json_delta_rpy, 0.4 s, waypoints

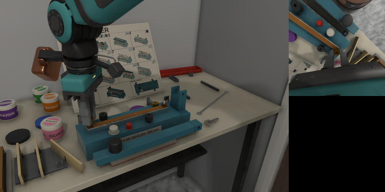R 513 316 90, 0 -1 -100, -90 43 -1, 18. Camera 33 313 379, 86 -24 -45, -27 -96 0

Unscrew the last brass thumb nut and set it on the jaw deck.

{"arm": {"position": {"x": -0.2, "y": 0.2, "z": 1.1}, "rotation": {"roll": 0.4, "pitch": 0.5, "yaw": 59.2}, "grip": 0.00}}
